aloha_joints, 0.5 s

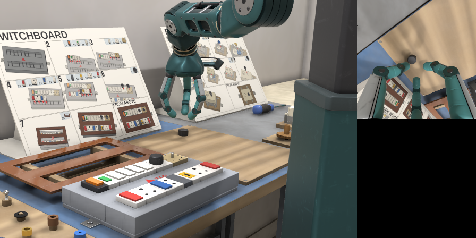R joints -28 26 62 -31 -61 -127, 535 182 65, -1 0 -100, -96 28 1, 35, tips 0 -26 153, 22 13 152, -22 13 152. Torso joints 808. Base. Camera -674 335 340, 97 -11 -23, -11 -99 4
[-0.481, 0.447, 1.084, -0.535, -1.065, -2.225, 0.24, 0.000, -0.026, 0.153, 0.022, 0.013, 0.152, -0.022, 0.013, 0.152, 0.808, 0.000, 0.000, 0.000]

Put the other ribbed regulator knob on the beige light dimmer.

[-0.459, 0.489, 0.982, -0.542, -0.985, -2.218, 0.23, 0.000, -0.026, 0.153, 0.022, 0.013, 0.152, -0.021, 0.012, 0.152, 0.808, 0.000, 0.000, 0.000]
